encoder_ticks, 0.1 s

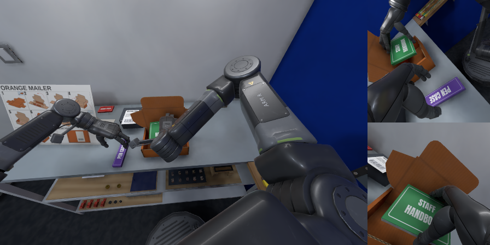R joints 102 27 -120 130 33 -104 130, 445 -139 968, 38 -15 -91, 85 -34 41, 96, tips 15 -14 122, 21 106 124, 4 104 125, -12 104 122, -28 96 107. L joints 79 28 -79 69 114 -81 -78, 500 89 927, 0 0 -100, 42 91 0, 72, tips 15 -3 125, 23 -90 126, 6 -90 125, -10 -40 66, -21 -39 60. Torso joints 310. Base. Head -27 44. Camera 80 -37 1403, 62 -33 -71, -45 -89 1
3213,2358,683,3527,2423,864,3524,96,15,-14,122,21,106,124,4,104,125,-12,104,122,-28,96,107,2943,2363,1146,2832,3340,1130,1163,72,15,-3,125,23,-90,126,6,-90,125,-10,-40,66,-21,-39,60,310,0,0,2048,1741,2549

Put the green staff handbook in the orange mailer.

3199,2356,674,3516,2406,870,3527,88,14,13,128,20,95,127,5,94,126,-12,101,123,-28,97,106,2943,2363,1146,2832,3340,1130,1163,72,15,-3,124,23,-90,126,6,-90,125,-10,-40,66,-21,-39,59,310,0,0,2048,1740,2549
